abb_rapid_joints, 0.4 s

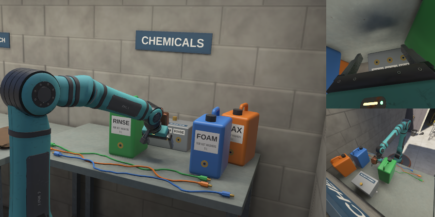R joints -5 -4 113 16 34 -24, 728 92 75, 60 20 -78, -33 95 0, 110. Camera -329 -780 520, 76 62 -20, 64 -77 6
MoveAbsJ [-5.0,-4.3,113.3,16.0,33.5,-24.5], vmax, fine, tool0;
g_MoveTo 110.0;

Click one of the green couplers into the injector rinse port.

MoveAbsJ [-7.0,0.9,111.7,16.6,29.0,-24.3], vmax, fine, tool0;
